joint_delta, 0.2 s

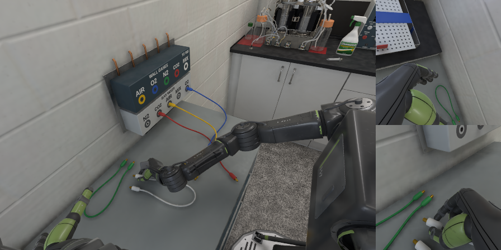R joints 65 -10 -82 53 7 -77 148, 655 95 35, 61 37 -70, 51 -86 -1, 4, tips 16 34 124, 16 61 125, 7 45 62, -10 43 56, -22 42 51. L joints 59 70 -24 111 -111 82 -49, 532 360 342, 69 -62 -37, -37 -74 56, 96, tips 15 12 123, 21 -106 124, 4 -106 125, -13 -107 122, -28 -104 102. Torso joints 418. Base. Camera 252 380 694, 38 -64 -66, -88 -48 -4

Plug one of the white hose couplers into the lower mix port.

R489495497482491516506496t502507498i501494498m500500500r500500499l501499501 Li500500500m500500500 B500500500
